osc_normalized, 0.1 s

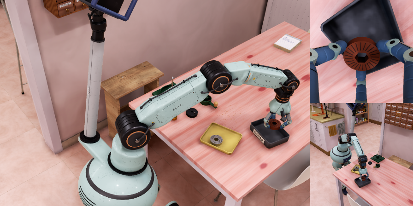R 587 -246 817, 0 0 -100, -27 96 0, 53, tips 0 -34 146, 30 17 146, -30 17 146. Base. Camera -628 -840 2056, 48 57 -67, 77 -64 0

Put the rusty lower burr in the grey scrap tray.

[0.002, 0.004, -0.075, 0.000, 0.000, 0.000, 0.47, 0.000, 0.000, 0.000, 0.000, 0.000, 0.000, 0.000, 0.000, 0.000, 0.000, 0.000, 0.000]
